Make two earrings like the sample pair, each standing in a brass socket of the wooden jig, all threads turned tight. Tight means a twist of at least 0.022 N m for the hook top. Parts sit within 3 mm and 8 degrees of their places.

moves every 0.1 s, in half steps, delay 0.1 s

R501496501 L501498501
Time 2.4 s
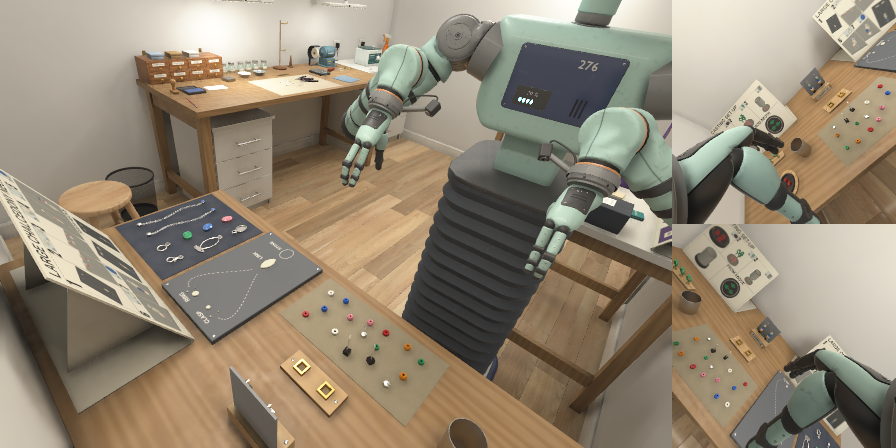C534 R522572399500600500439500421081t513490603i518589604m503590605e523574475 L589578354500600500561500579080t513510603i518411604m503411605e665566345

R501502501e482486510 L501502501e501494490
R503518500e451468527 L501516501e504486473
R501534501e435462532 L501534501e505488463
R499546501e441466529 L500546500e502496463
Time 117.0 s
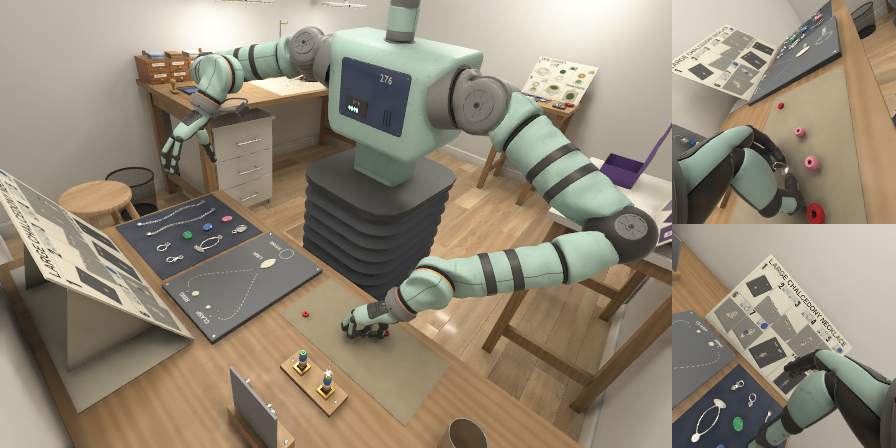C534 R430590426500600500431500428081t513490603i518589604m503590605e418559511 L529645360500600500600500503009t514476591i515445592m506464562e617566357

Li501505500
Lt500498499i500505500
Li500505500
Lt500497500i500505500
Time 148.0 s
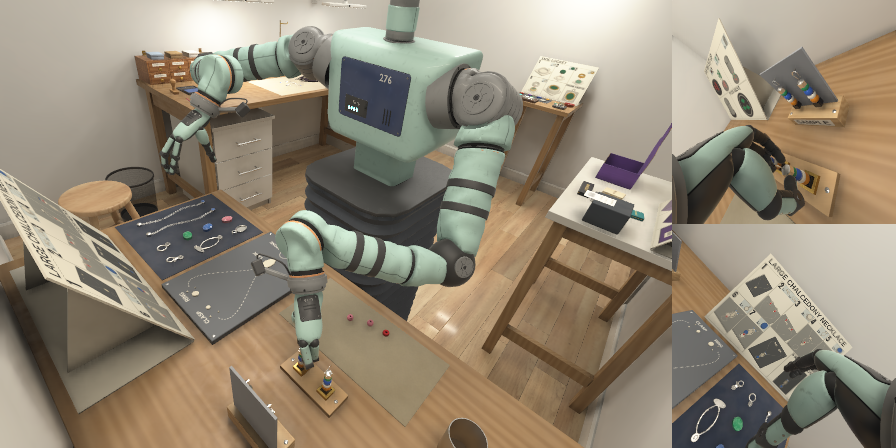C534 R430590426500600500431500428081t513490603i518589604m503590605e418559511 L500630339500600500471500596011t514477590i514444592m506463562e566602374

L501498501500502500500
Lt501496500i501505500
L503496500500504500500i501505500
Lt500498500i500505500
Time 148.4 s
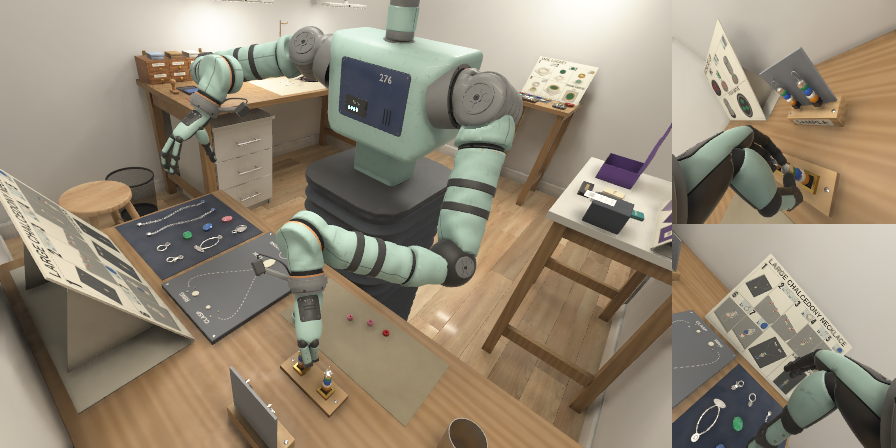C534 R430590426500600500431500428081t513490603i518589604m503590605e418559511 L500631339500600500473500596004t515473590i515450592m506463562e567601373

L503498500499506501500t500498500i501505500
L501498501499514501500t500500499i500502499
L501498501500526500500t500494496i501506495m500500498
L501498499500550500500t501489494i502510493m500500497e550458440
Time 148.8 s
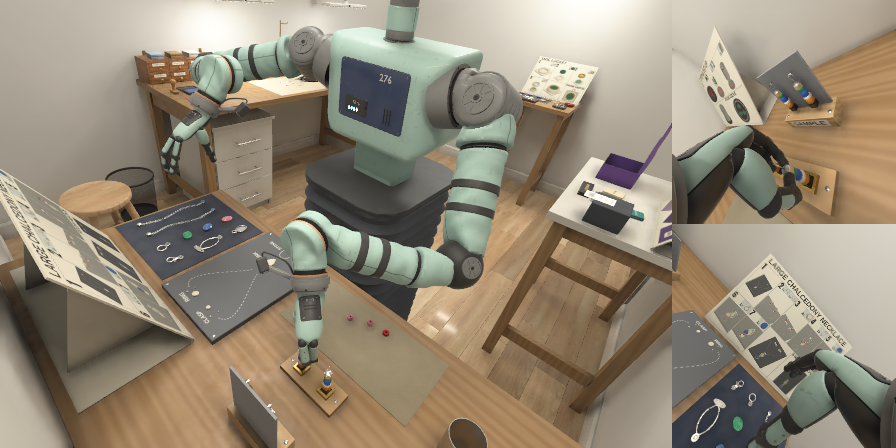C534 R430590426500600500431500428081t513490603i518589604m503590605e418559511 L500631339500600499481501598003t515474590i515452592m506463562e569600371

L501496499501574501500t501488494i502511493
L504496499503592500500t502486494i503512493m500500497
L501496499503604500500i502513493m500500497
L500498500503610500500
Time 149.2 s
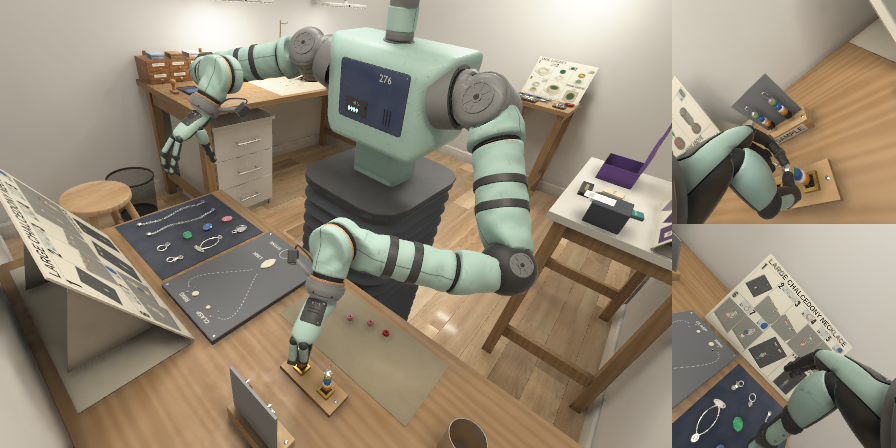C534 R430590426500600500431500428081t513490603i518589604m503590605e418559511 L500631339501600499548500587001t515472590i515453591m506463558e586584355

L501498501503610500500m500500497
L500498503504610501500
L499498501504610501500
L501498499503602503500m500500498
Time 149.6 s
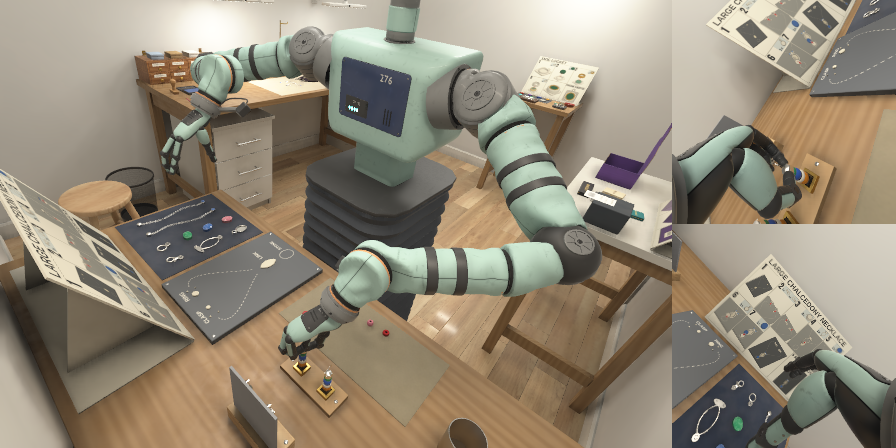C534 R430590426500600500431500428081t513490603i518589604m503590605e418559511 L500631339502600500595498532001t515472590i515453591m506463555e593572348

L500496497503596503500
L499496499501598501500
L497494503501604501500
L499494504504608501500
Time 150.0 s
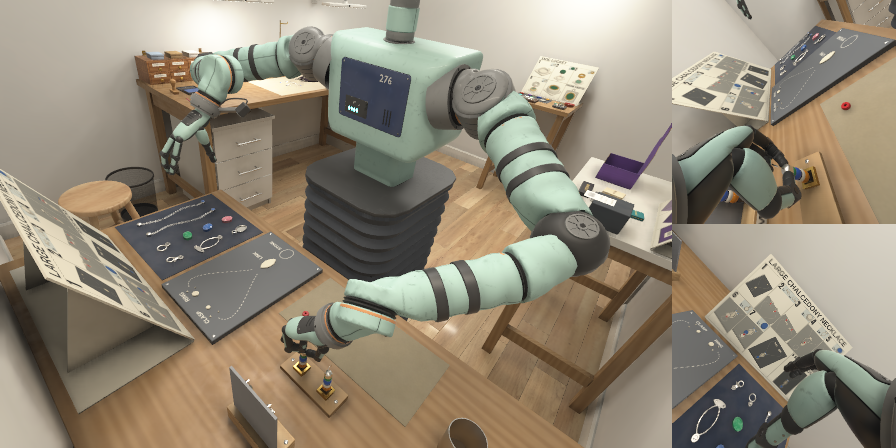C534 R430590426500600500431500428081t513490603i518589604m503590605e418559511 L500631339501600498591498459001t515472590i516454591m506463553e588563344

L500496506504610501500
L499496507501610501500
L499496507500610500500
L500496506500610497500
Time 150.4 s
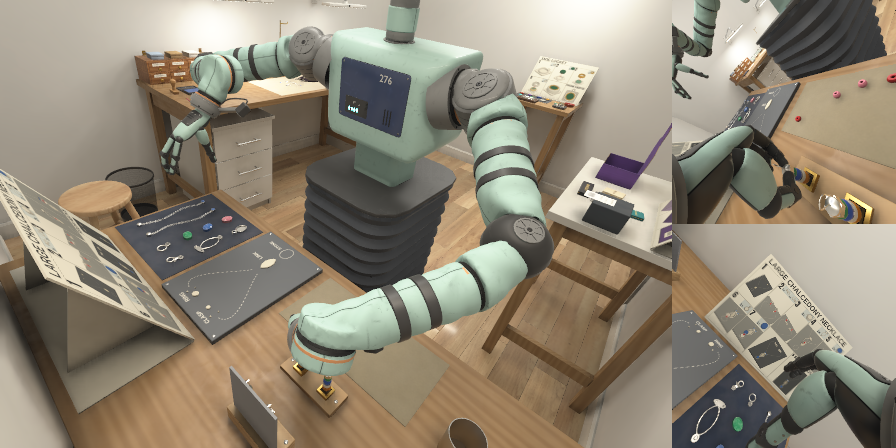C534 R430590426500600500431500428081t513490603i518589604m503590605e418559511 L499631339499600500531500405001t515472590i516454591m506463553e571567344

L501496504500612497500
L501496504499610499500
L503496506499610499500
L504496504499602499500
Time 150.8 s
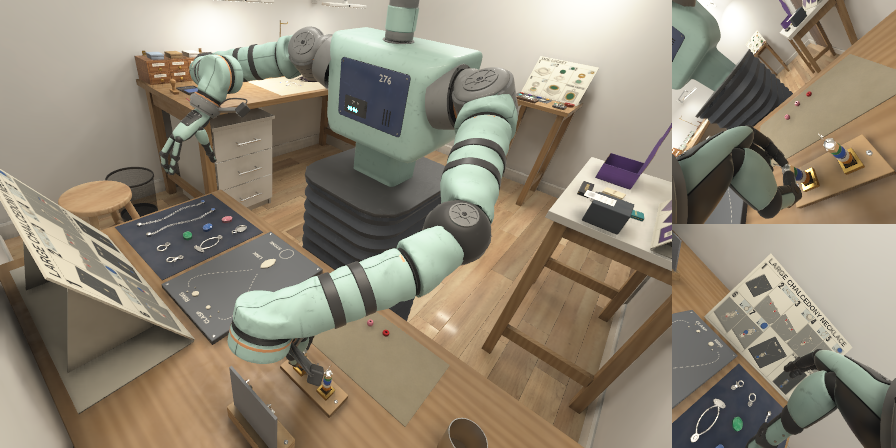C534 R429590426500600500431500428081t513490603i518589604m503590605e418559511 L499631340499600500451500413001t515472590i516453591m506463553e550566348

L504498501499592499500
L503498503499570499500
L503498503499546499500
L501498501499524499500
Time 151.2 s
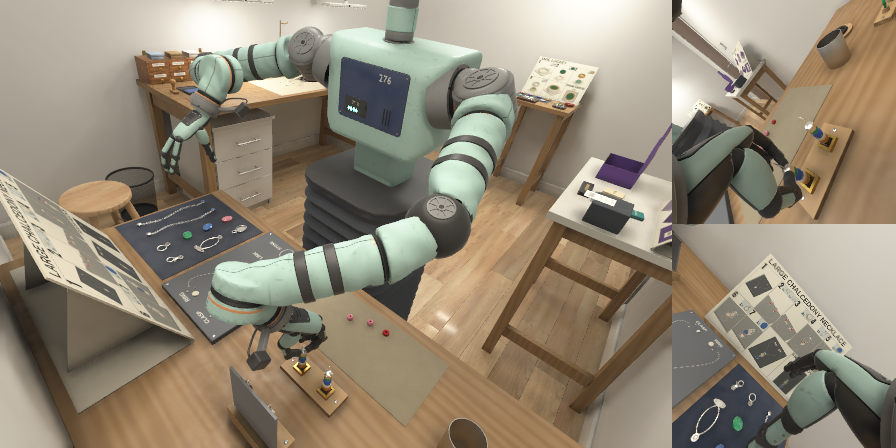C534 R430590426500600500431500428081t513490603i518589604m503590605e418559511 L500631340499600500410499457001t516472590i515453591m506463553e544566351

hold
hold
hold
hold
L504498501
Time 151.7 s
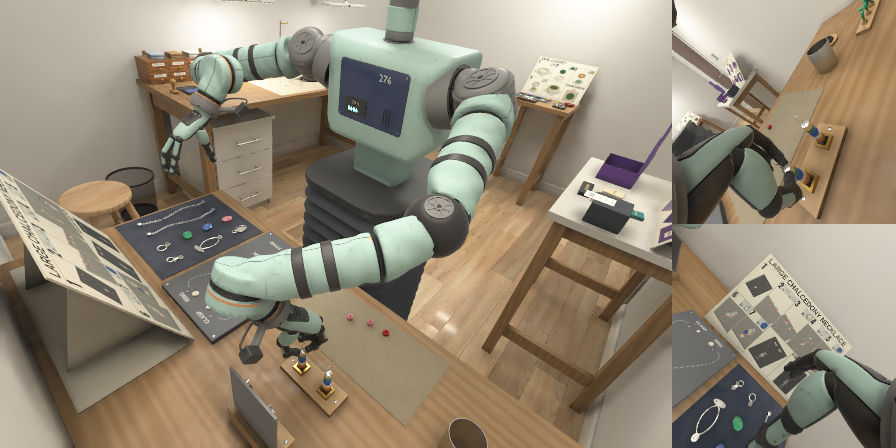C534 R430590426500600500431500428081t513490603i518589604m503590605e418559511 L500631340500600499407500463001t516473591i515453591m506463553e544566351

hold
L504498501
hold
hold
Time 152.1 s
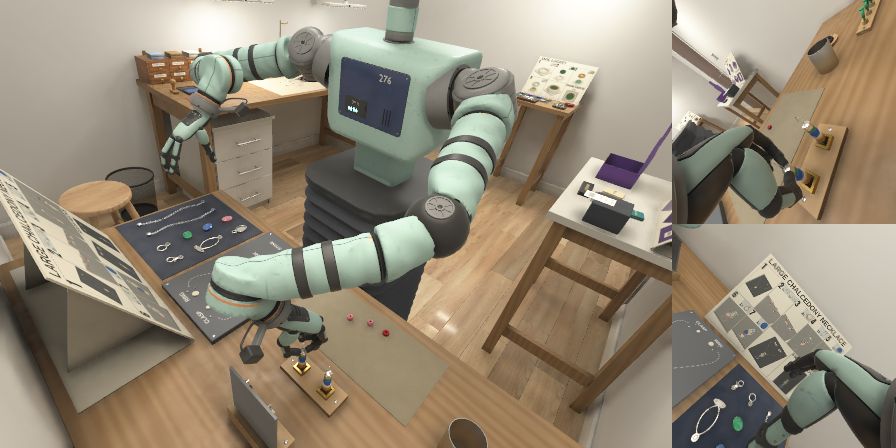C534 R430590426500600500431500428081t513490603i518589604m503590605e418559511 L500631340500600499407500463001t516473591i515453592m506463553e544566351

Lt501491495i502508495m500499499
L503498500500498500500t500498499i500502499m500499500
Lt500501500i500499500m500501500
Lt499502500i499499500m500501501
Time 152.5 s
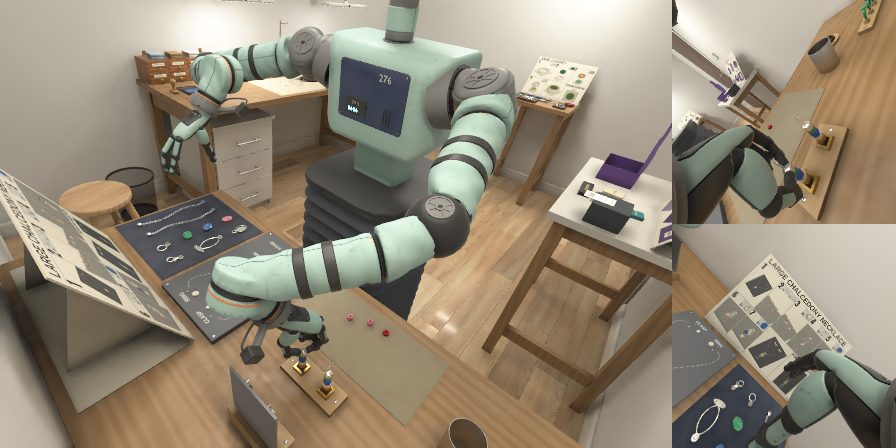C534 R430590426500600500431500428081t513490603i518589604m503590605e418559511 L500631340500600499408500462003t516473591i515452592m506463553e544566351

Lt500502500i500498500
L503494503t500503500i500498500
L503476503500502500500t499507501i499491499m500500502
L504458501500500500500t498511501i498487499m500500505
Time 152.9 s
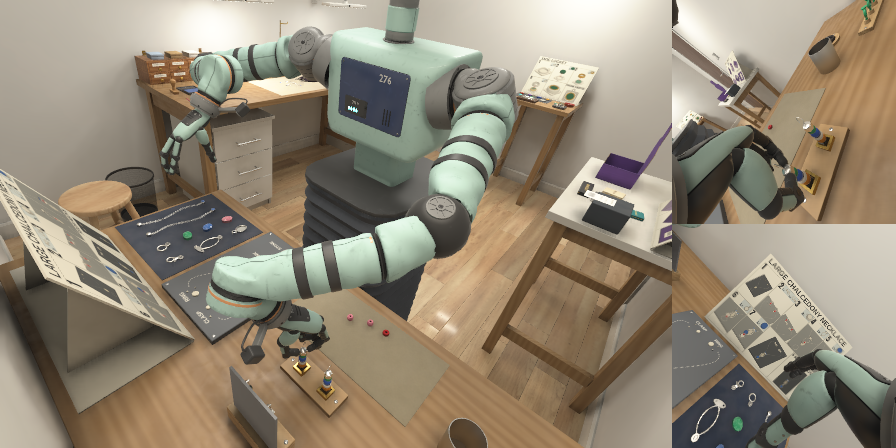C534 R430590426500600500431500428081t513490603i518589604m503590605e418559511 L500629340500600499407500462008t516477591i515449592m506463554e544564350

L510446501501484501500t497514501i498483499
L517446500501466501500t497509500m500500505
L520460500501440499500t498504499i499493500m500500504
L520478500501418499500
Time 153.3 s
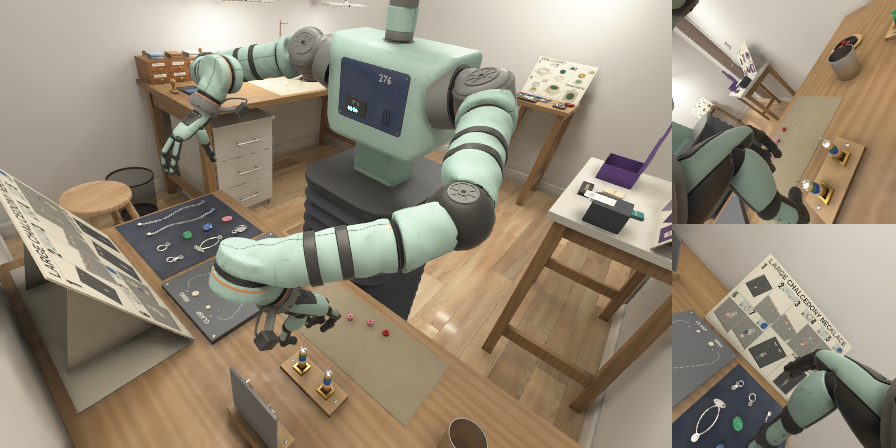C534 R430590426500600500431500428081t513490603i518589604m503590605e418559511 L502619340499600499416499446028t513489592i513433591m506464559e548558346

L521486498501408501500t500500499
L524488498501404501500t501500500m500500501
L525488500501404501500e583494483
L525490500501402501500
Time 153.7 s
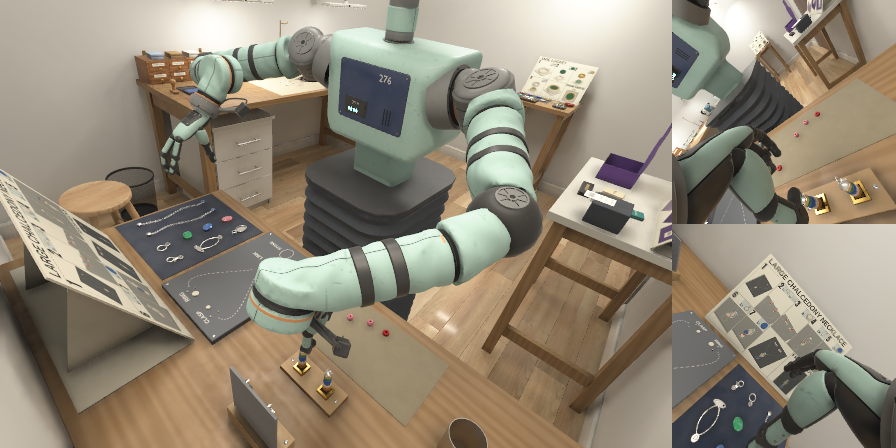C534 R430590426500600500431500427081t513490603i518589604m503590605e418559511 L506617340500600499470499405028t513489591i513432591m506464562e561556342

L525490500501402501500
L527488501501402501500
L527488501501402501500
L527490498501404501500
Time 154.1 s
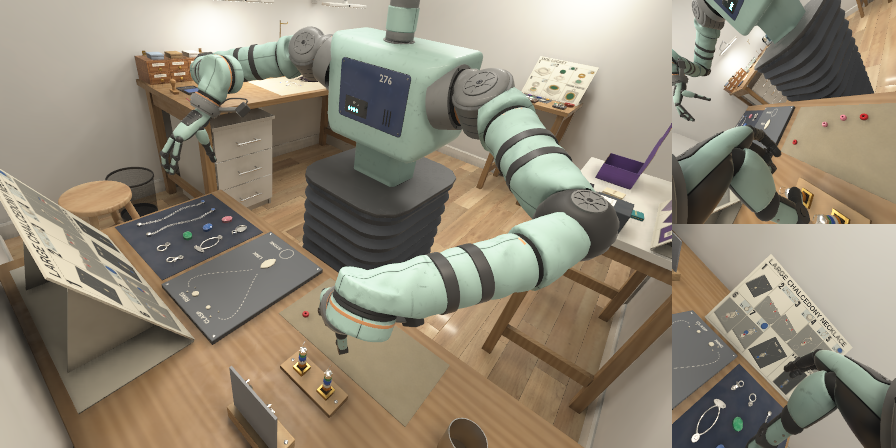C534 R430590426500600500431500427081t513490603i518589604m503590605e418559511 L512615340501600499542499409028t513489591i513432591m506464562e582554340

L525490500501404501500e588462516
L525488500500402503500
L525488500499402501500
L525490500499404501500
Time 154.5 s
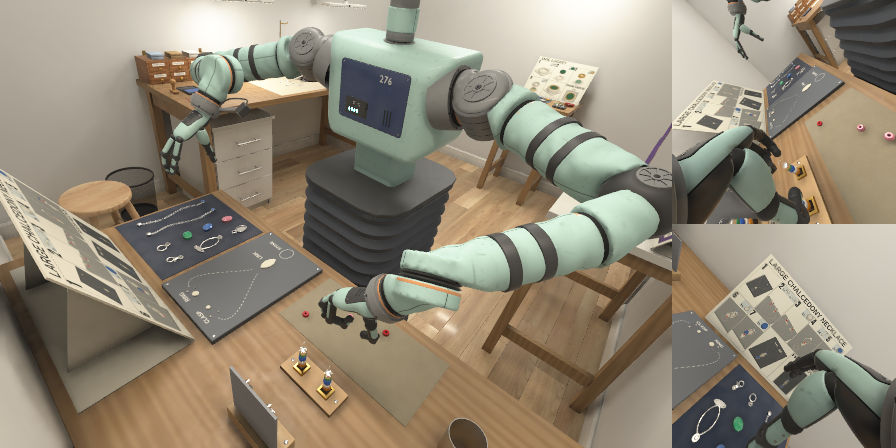C534 R430590426500600500431500428081t513490603i518589604m503590605e418559511 L518613339502600499596498470028t513489591i513432591m506464562e605543345

L523490503500410503500
L520490505501416504500e531492517
L521490504501414501500e527516515
L523488500499410501500e516524510
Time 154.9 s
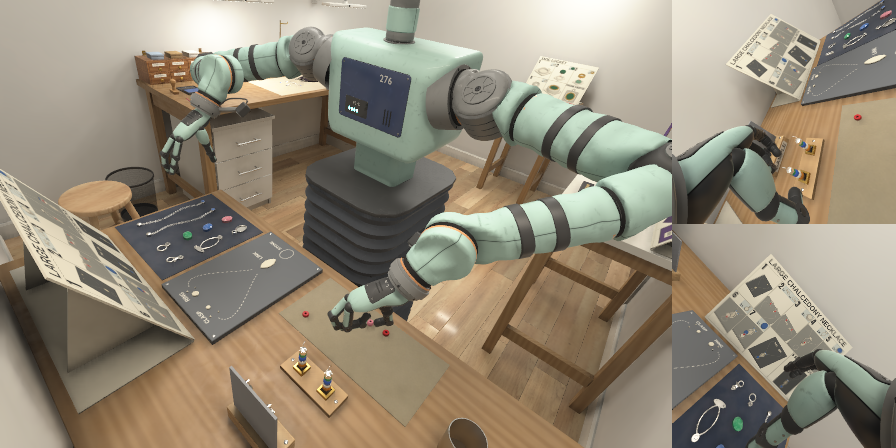C534 R430590426500600500431500428081t513490603i518589604m503590605e418559511 L523611340501600501593499536028t513489591i513432591m506464562e613539348

L518488498497422503500e504526504
L513490498499444501500
L508494500499468499500
hold
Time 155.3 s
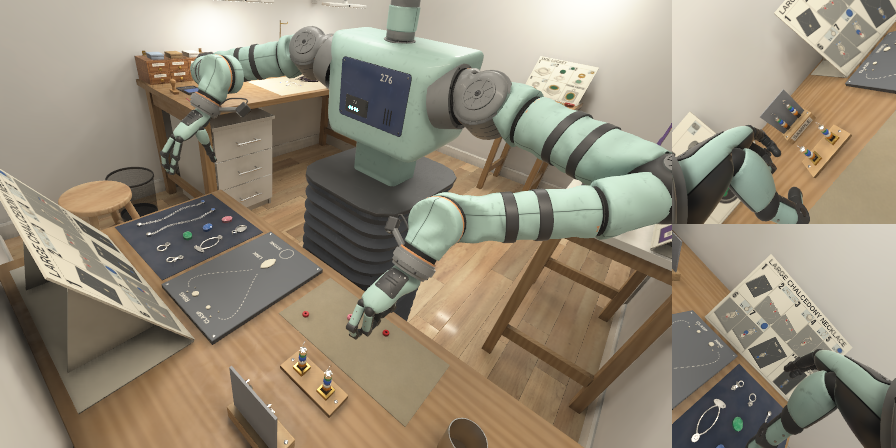C534 R430590426500600500431500428081t513490603i518589604m503590605e418559511 L526610339499600500570500571028t513489591i513432591m506464562e614542349

hold
hold
hold
L501498501
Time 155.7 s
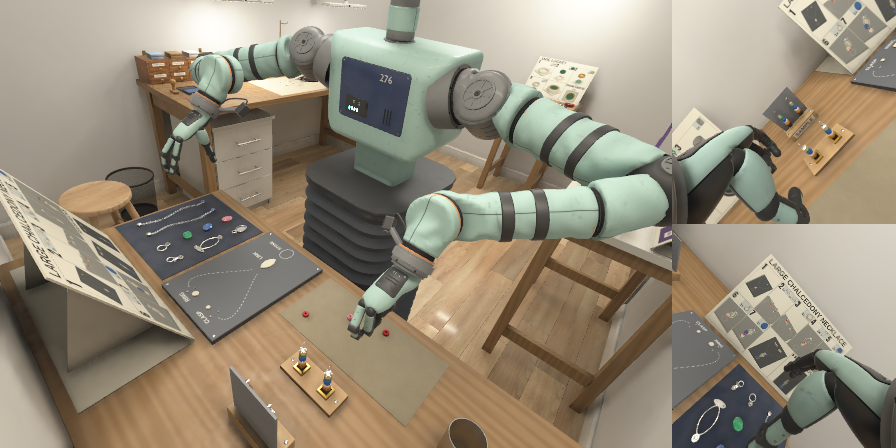C534 R430590426500600500431500428081t513490603i518589604m503590605e418559511 L526610339500600500569500573028t513489591i513432591m506464562e613543349

hold
hold
hold
hold
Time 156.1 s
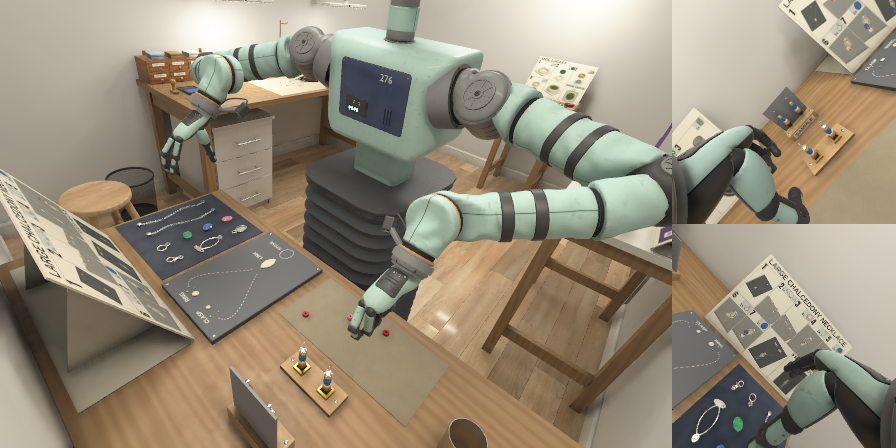C534 R430590426500600500431500428081t513490603i518589604m503590605e418559511 L526610339500600500569500573028t513489591i513432591m506464562e613543349

done
